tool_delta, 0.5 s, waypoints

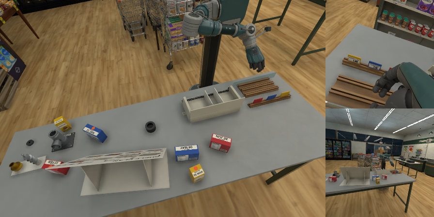R 507 644 778, 33 94 3, 9 0 -100, 17, tips 15 31 124, 24 63 126, 6 62 125, -10 40 66, -21 39 60. Base. Camera 1603, -9 78 62, 99 11 0

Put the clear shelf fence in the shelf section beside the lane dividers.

R515487558506499485501t500500500m500500500l500500500
